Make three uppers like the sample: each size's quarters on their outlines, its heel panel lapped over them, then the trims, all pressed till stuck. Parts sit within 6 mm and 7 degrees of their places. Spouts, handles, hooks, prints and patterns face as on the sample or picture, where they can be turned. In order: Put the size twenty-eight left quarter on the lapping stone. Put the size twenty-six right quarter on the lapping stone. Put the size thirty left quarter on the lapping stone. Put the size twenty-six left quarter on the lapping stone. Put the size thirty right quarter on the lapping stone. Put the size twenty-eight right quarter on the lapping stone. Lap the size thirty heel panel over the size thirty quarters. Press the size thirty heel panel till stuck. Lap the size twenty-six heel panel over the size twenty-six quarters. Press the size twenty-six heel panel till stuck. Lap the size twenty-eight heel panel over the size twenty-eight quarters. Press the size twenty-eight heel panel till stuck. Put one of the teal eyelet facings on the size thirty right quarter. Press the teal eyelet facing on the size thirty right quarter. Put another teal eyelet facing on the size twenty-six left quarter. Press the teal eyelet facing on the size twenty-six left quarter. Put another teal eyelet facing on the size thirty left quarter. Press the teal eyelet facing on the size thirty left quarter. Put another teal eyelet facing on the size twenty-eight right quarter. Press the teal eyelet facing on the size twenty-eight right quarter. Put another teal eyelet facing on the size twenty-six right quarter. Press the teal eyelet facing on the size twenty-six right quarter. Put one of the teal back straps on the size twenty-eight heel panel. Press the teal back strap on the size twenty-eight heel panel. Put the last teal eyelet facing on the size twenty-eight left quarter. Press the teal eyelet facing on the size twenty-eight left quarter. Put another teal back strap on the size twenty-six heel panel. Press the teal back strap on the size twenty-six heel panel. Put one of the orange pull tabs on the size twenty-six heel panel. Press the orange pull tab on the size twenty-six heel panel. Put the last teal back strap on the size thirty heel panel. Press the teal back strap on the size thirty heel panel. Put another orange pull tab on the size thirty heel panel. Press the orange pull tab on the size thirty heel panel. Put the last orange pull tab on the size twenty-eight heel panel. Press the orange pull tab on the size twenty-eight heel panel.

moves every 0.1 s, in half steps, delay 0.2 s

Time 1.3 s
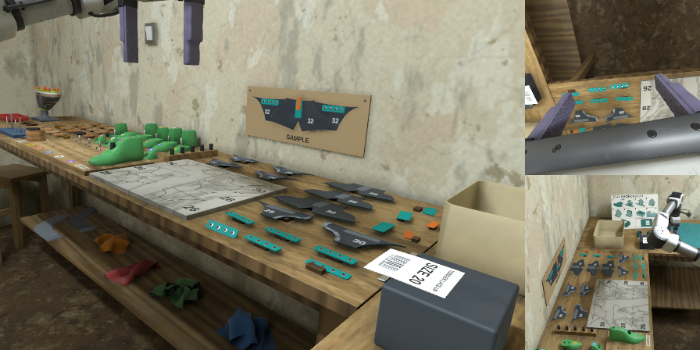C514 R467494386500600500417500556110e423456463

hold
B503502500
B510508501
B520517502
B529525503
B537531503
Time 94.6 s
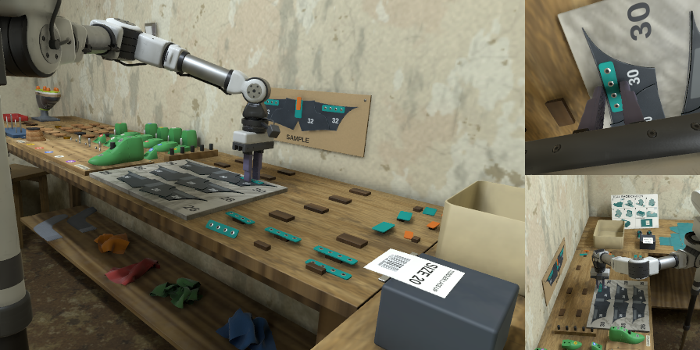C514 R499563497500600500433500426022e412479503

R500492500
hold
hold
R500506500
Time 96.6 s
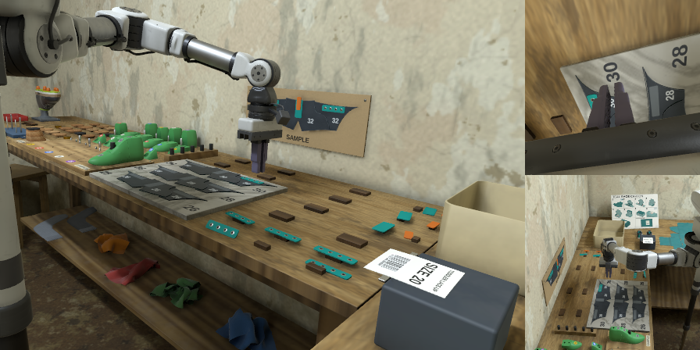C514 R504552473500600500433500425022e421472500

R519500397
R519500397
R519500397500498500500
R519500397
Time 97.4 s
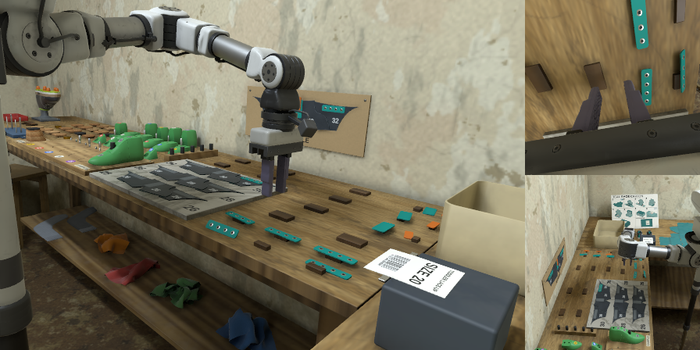C514 R512552428500600500434500425032e451472488

R511524441
R505532472
R502522491
hold
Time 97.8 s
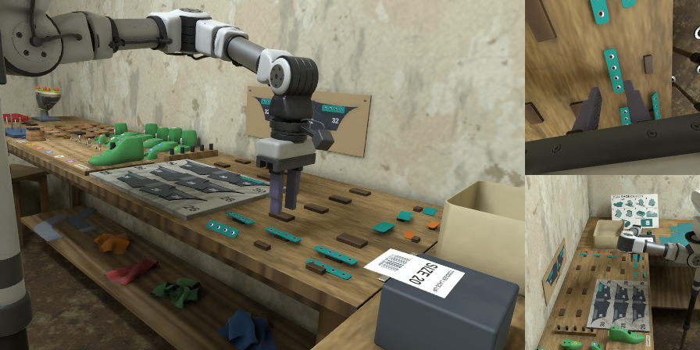C514 R515555413500600501434500425032e460474481

hold
R500520500499500498496
R502538499
R499536498
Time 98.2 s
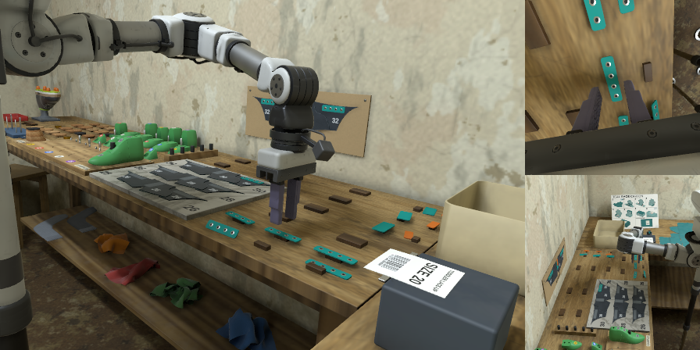C514 R515558412500600500434500425032e461476481

R500524500
R500512500
hold
hold
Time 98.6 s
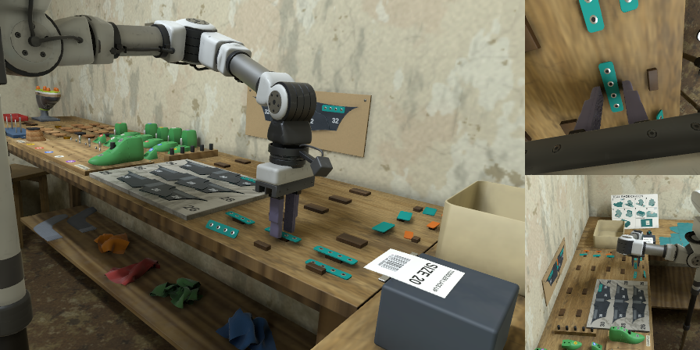C514 R516565412500600500434500425028e462479480

R500500500500502500481
hold
hold
hold
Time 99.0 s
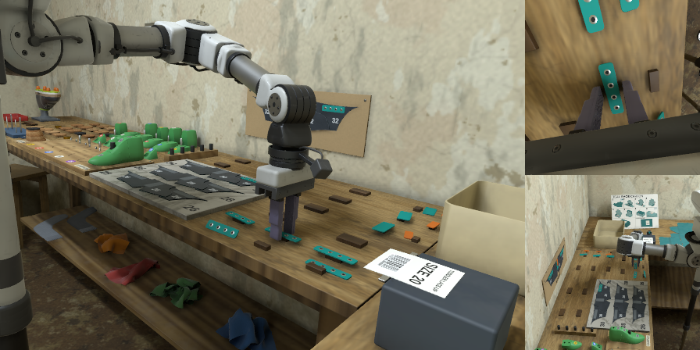C514 R516565412500600500434500425028e462479480

hold
hold
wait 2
R500478500
R495454505
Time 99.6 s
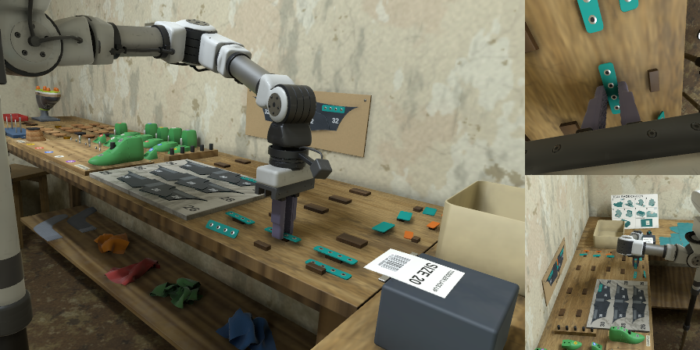C514 R516565412500600500434500425017e462479480

R477440521
R455442539
R435458557
R425480566
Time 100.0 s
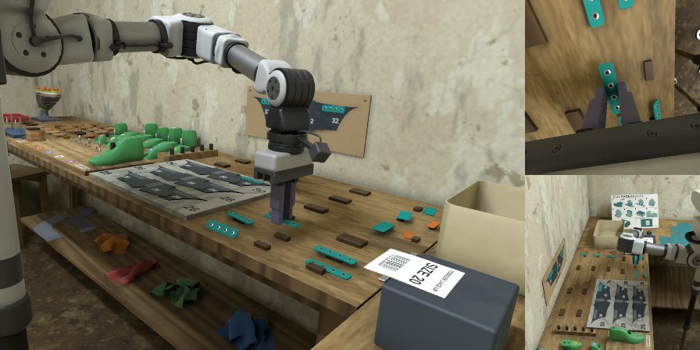C514 R512555415501600500433501425017e455472485

R422494569
R422498569499498502500
R420500570
R420500570
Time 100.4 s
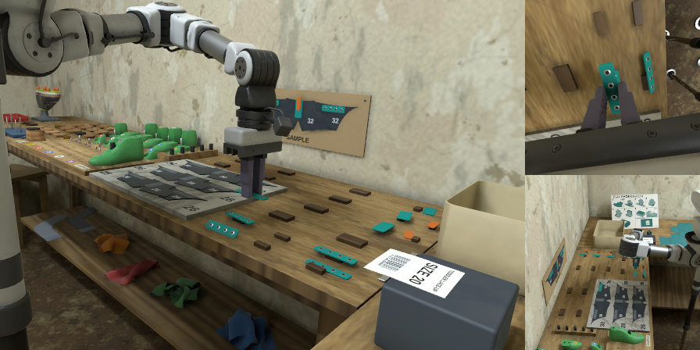C514 R496551429501600500434501425017e434468495

R419500568
R421500567
R422502569
R420502572
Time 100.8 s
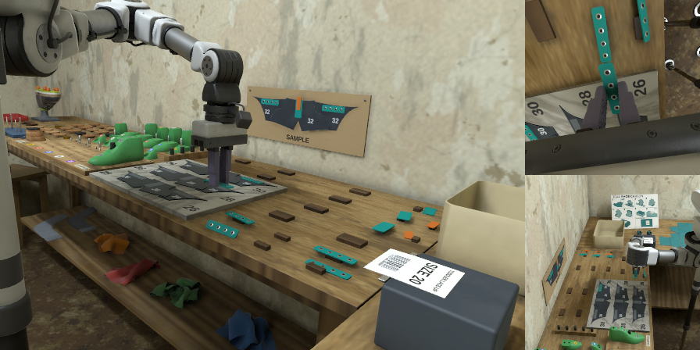C514 R481551442500600499434500425017e416466500

R420500570
R422500569
R422500569
R422500569
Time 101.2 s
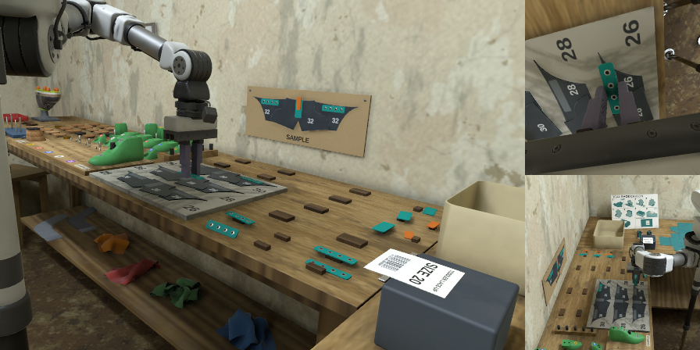C514 R461551459500600499434500425017e381464498

R422500569e392500453
R420500572
R420502572
R422504569
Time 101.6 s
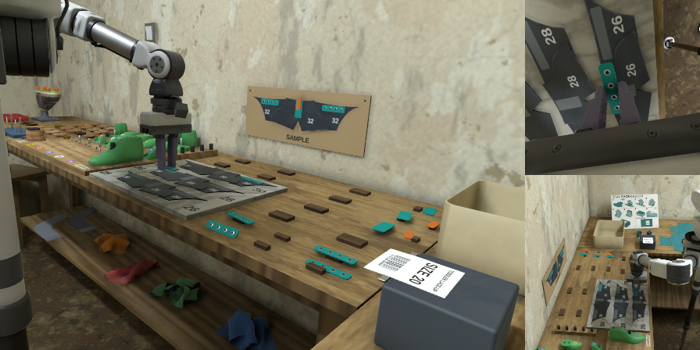C514 R444551474500600499434500425017e357463487

R427514566
R433524558
R456534537
R482536517
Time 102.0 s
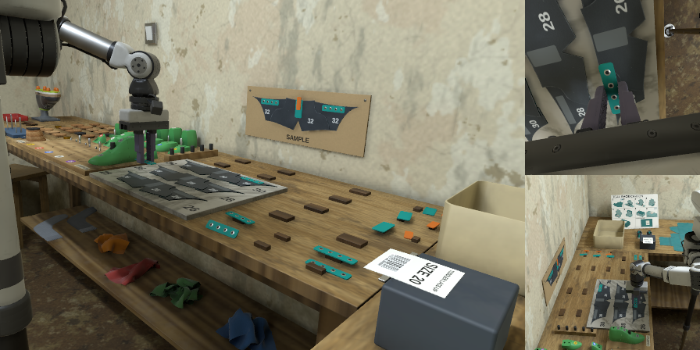C514 R428554489500600499434500425017e342464476

R495524505
R500510500
hold
hold
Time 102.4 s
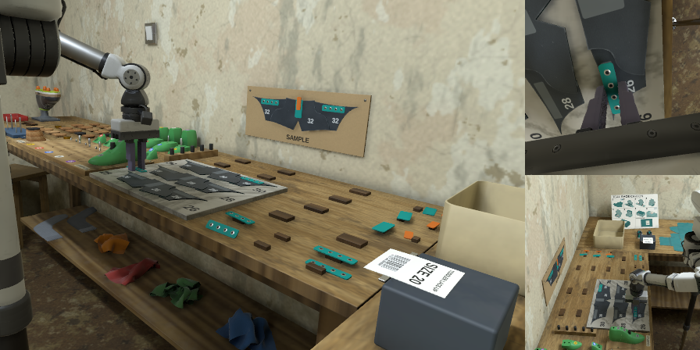C514 R423559493500600500434500425017e341467476

hold
hold
R501508502500502500500
R501516502
R501518502
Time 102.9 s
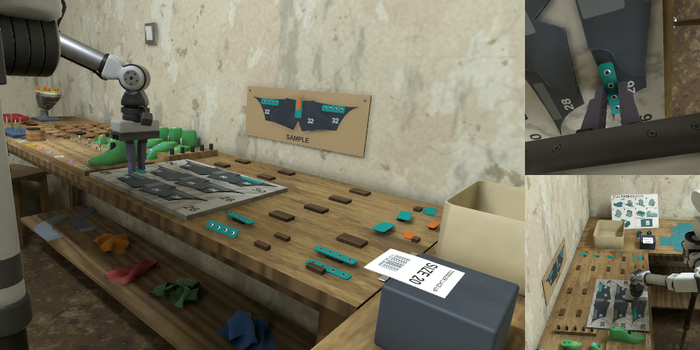C514 R424560493500600500434500425017e341467477

R501512502
R500506500
R499502498500500500510
R499500498500500500505
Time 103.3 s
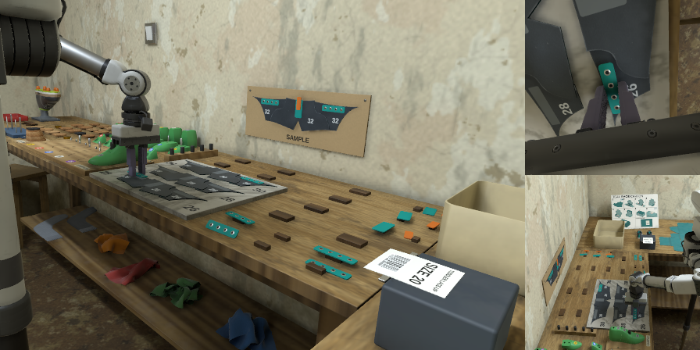C514 R424563493500600500433500425017e342469478

hold
hold
hold
hold
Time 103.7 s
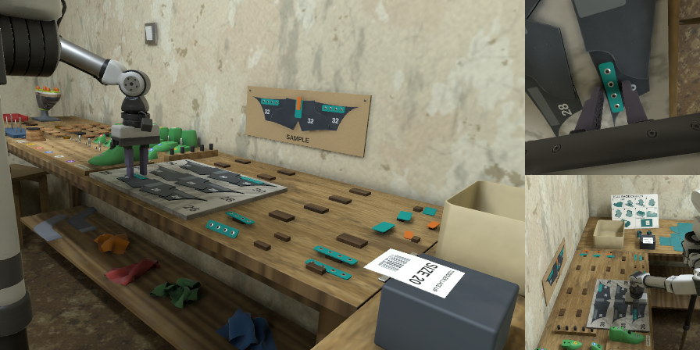C514 R424563493500600500434500425022e342469477

hold
R500492500
R500486500500500500478
R500488500
hold
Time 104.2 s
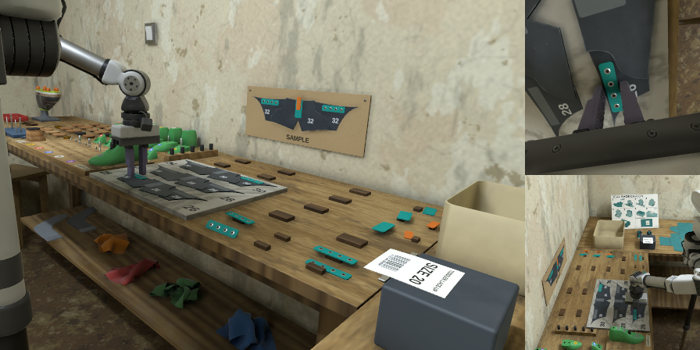C514 R424562493500600500434500425015e341468477

hold
R500502500
R500510500
R500520500
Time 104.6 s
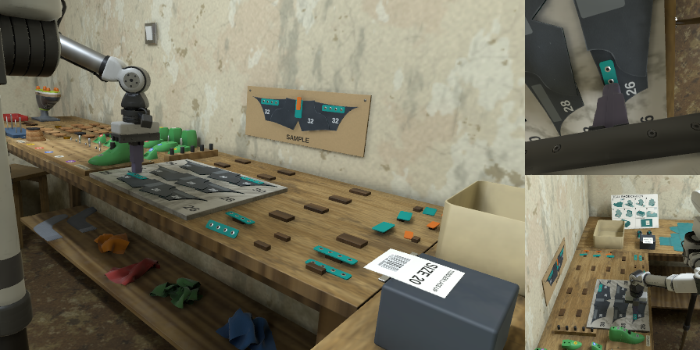C514 R424561493500600500433500425000e341467477

R501524502
R500524500
R500526500
hold
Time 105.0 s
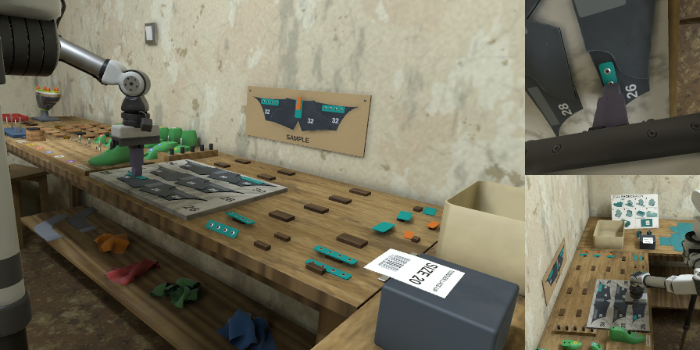C514 R424563493500600500433500425000e342469478

hold
R500502500
R503478497
R520448482
R542432464500500500532
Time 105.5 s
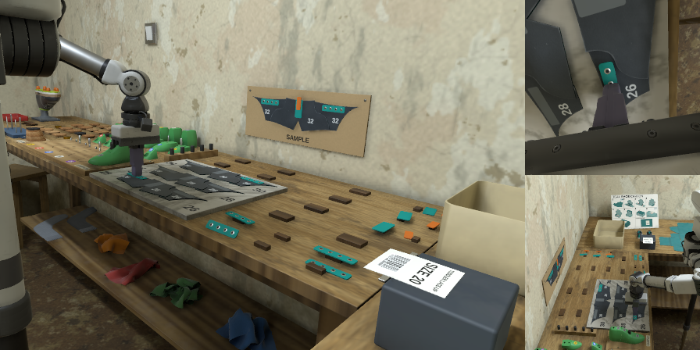C514 R424562493500600500434500425000e342469478

R562452446
R575478434500500500500
R582492428
R584498427
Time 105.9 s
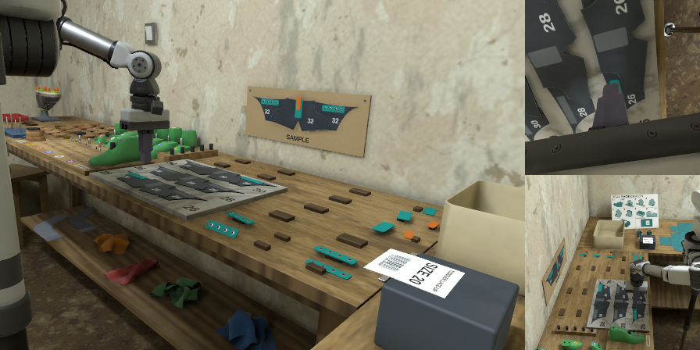C514 R436551482500600500434500425004e351462483

R582500428
R582500428
R582500428
R582500428
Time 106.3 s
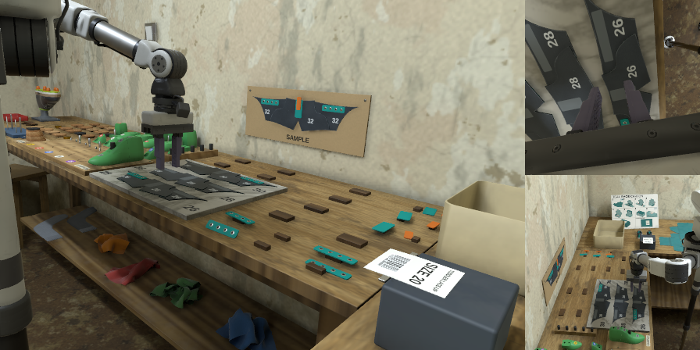C514 R452551468499600500433500425032e367462492

R582500428
R582500428
R582500428
R582500428
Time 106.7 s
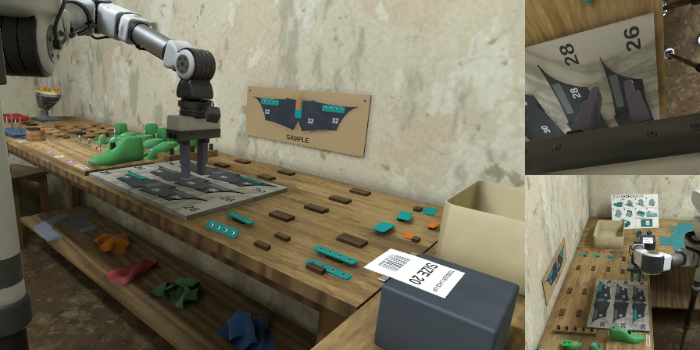C514 R470551452500600500433500425032e395464500

R582502428
R582502428
R582500428
R582500428
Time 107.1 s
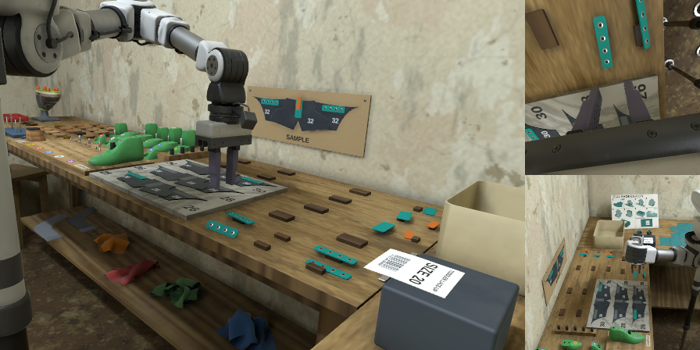C514 R490551435499600500434500425032e429467497

R582500430
R582500430
R582500428499498498500
R584500427
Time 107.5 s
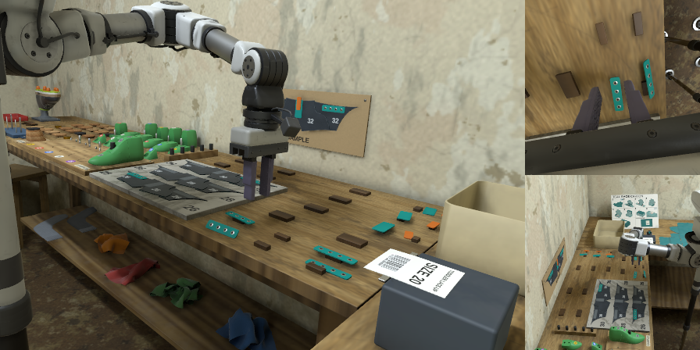C514 R507551419499600500433499425032e452470487

R584500427
R582502430
R579508433
R570518437
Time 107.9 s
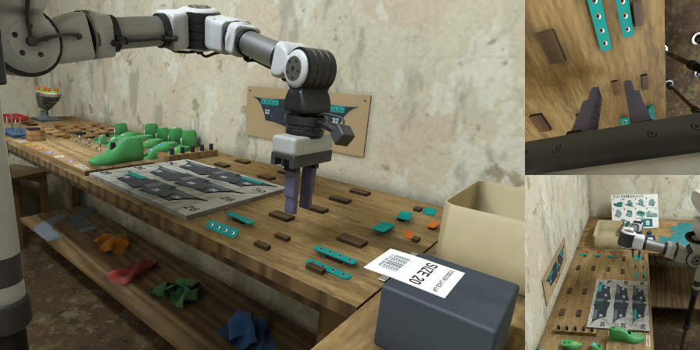C514 R523551405500600499434499425032e465472476

R547530458
R524534481
R507524496
hold
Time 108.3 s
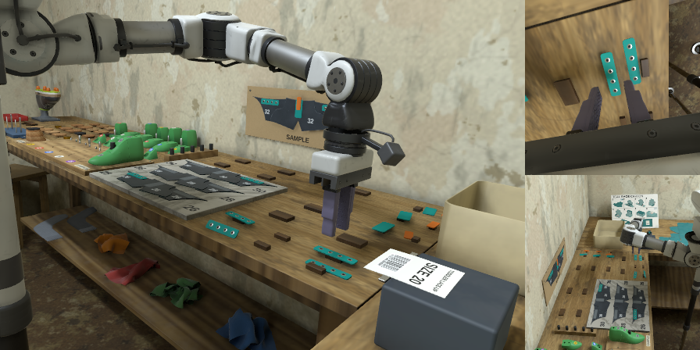C514 R536556393500600499434499425032e478478461

R501502502502500499500
hold
R500500500
R498502501500500500496
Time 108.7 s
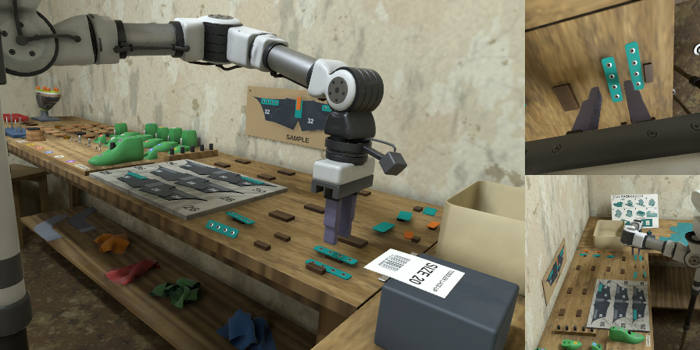C514 R536558393500600500434500425032e479479461

R498518501
R499536498
R499536498
R500526500
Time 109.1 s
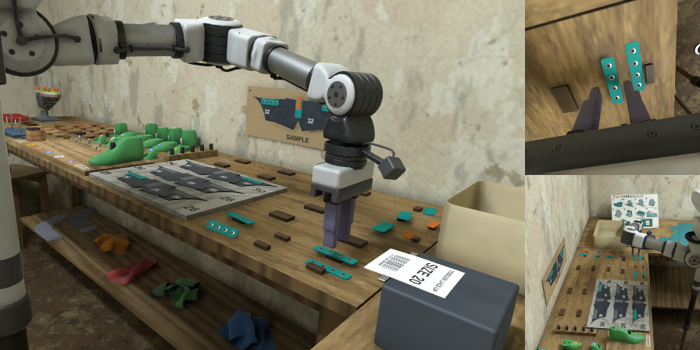C514 R536561393500600500434500425028e479481460

R500512500
hold
hold
R500500500498500501481
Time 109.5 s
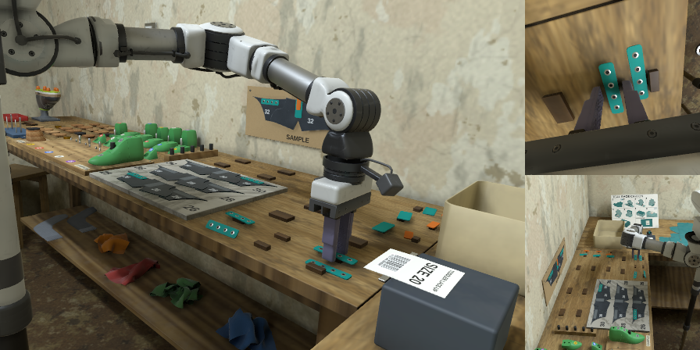C514 R536565393500600500434500425028e480482460

hold
hold
hold
hold
hold
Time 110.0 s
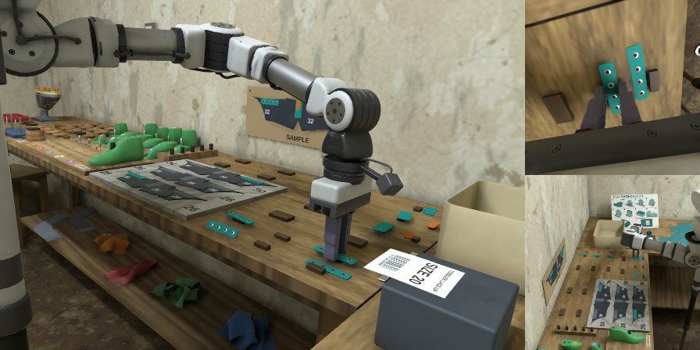C514 R536565393500600499434499425017e479483460

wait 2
R499476502
R496452507
R483440530
R470442556
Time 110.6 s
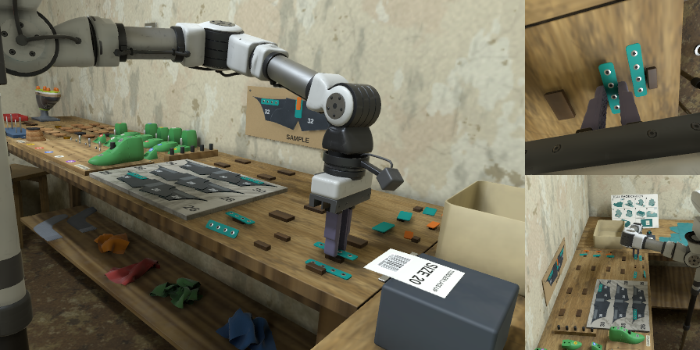C514 R536560394500600499434499425017e478480461

R457460578500500500500
R450482590
R447494595
R446498596
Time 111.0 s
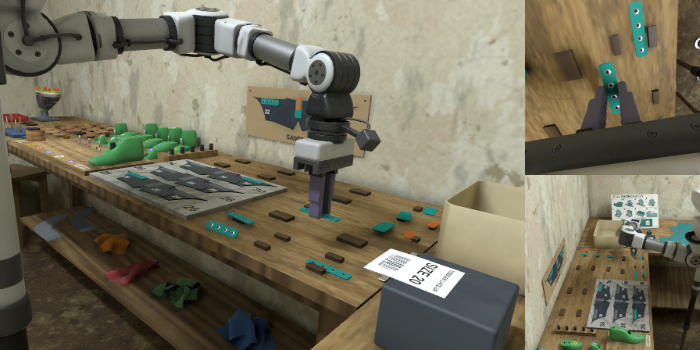C514 R527551409501600500434500425017e467473475

R446500596
R446500596
R447500593
R447500593
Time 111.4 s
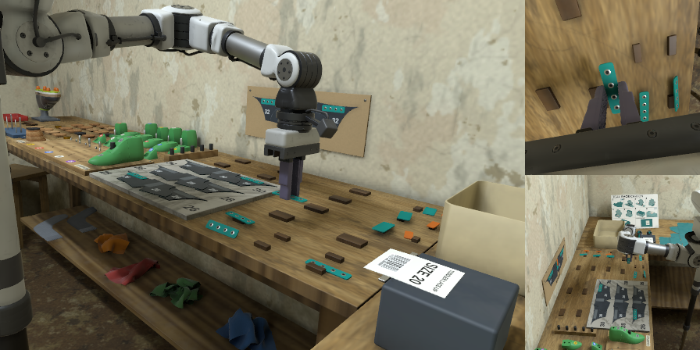C514 R515551430500600500434500425017e449471489

R447502595
R447502595
R447500595
R447500595
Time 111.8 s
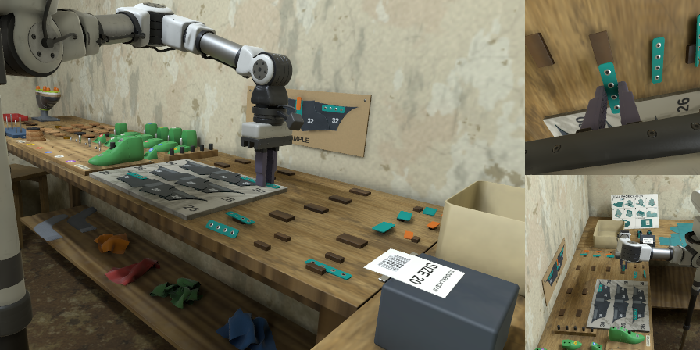C514 R505551448500600500434500425017e434469496

R447500595
R446500596e412502512
R446500596e415508509
R447500593e418502504
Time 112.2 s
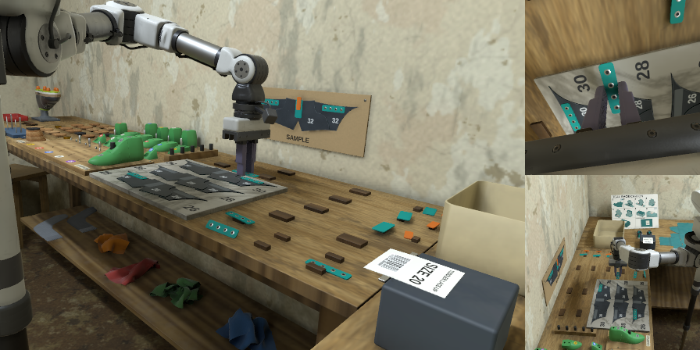C514 R494551469500600500434500425017e415469501

R447500595e427500499
R447502595
R447502595
R447500595
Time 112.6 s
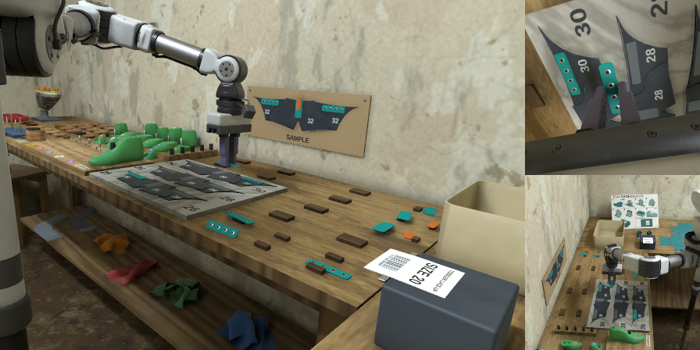C514 R481551492500600500434500425017e393470501

R447500595
R447500593
R447502593
R447504595
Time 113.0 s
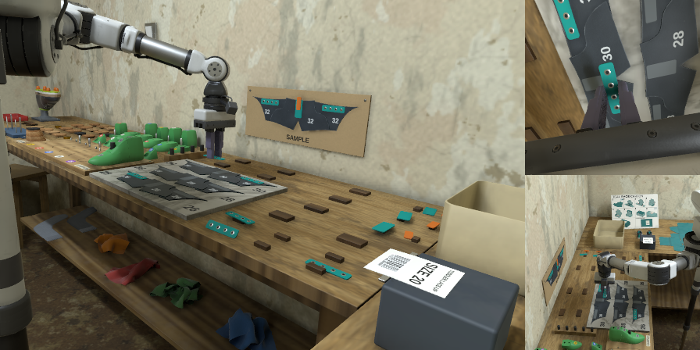C514 R471551510500600500434500425017e384471500

R448514591
R454524581
R471534552
R488538524
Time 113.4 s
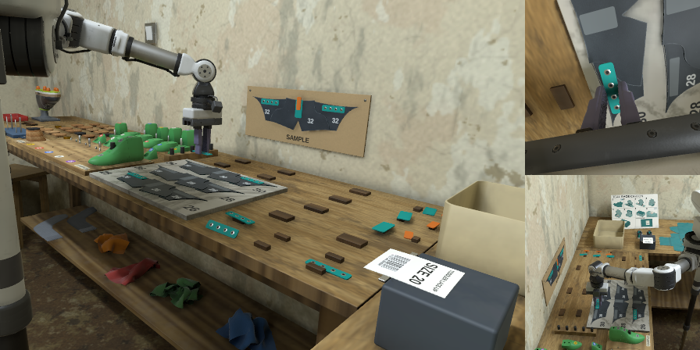C514 R458554532501600499434500425017e376475499

R498524507
R500510500
hold
hold
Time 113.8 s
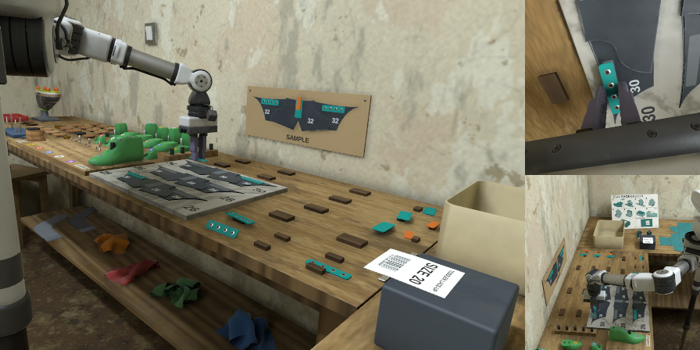C514 R457559535500600500434500425017e376478499

hold
hold
R502498499
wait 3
R500510500500502500500
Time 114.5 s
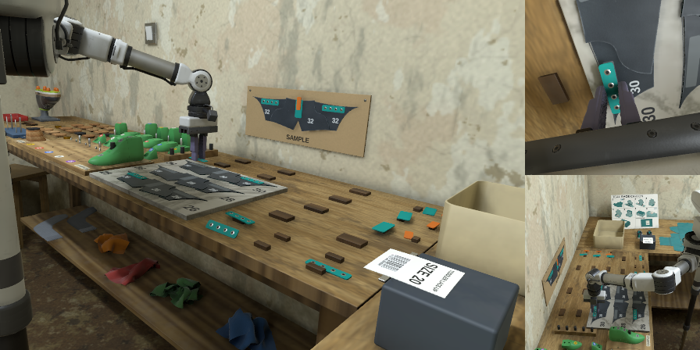C514 R457559535500600500434500425017e376478499

R500518500
R500518500
R500512500
hold
R500502500500500500510
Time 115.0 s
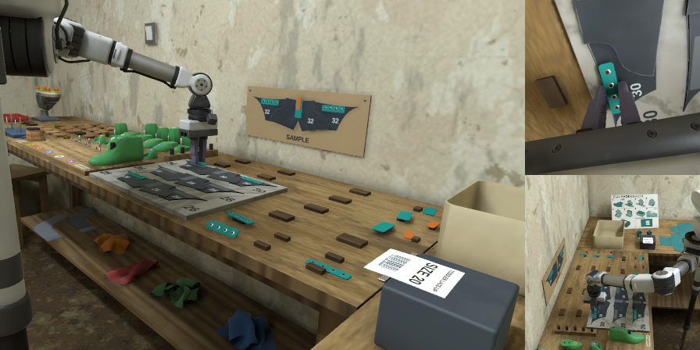C514 R457562535500600500434500425017e377479500

R500500500500500500505
hold
hold
hold
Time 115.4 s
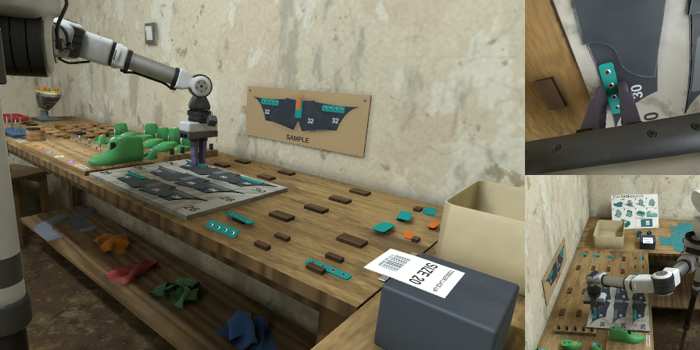C514 R457563535500600500434500425017e377480500

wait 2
R500492500
R500486500500500500478
R500488500
hold
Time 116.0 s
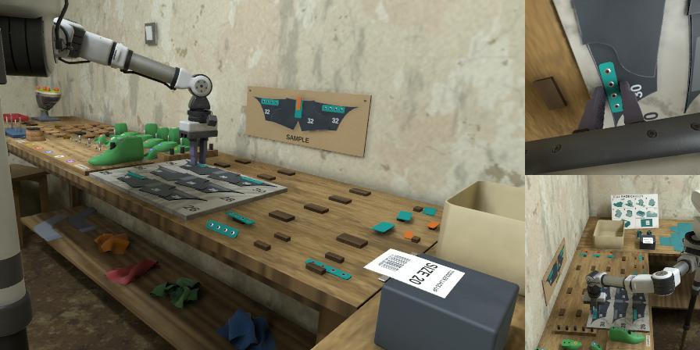C514 R457562535500600500434500425015e377479500

hold
R500502500
R500510500
R500518500
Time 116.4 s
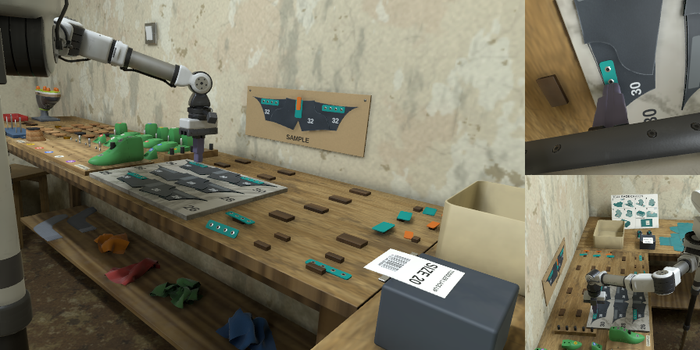C514 R457561535500600500434500425000e377478500

R500524500
R500526500
R500528500
hold
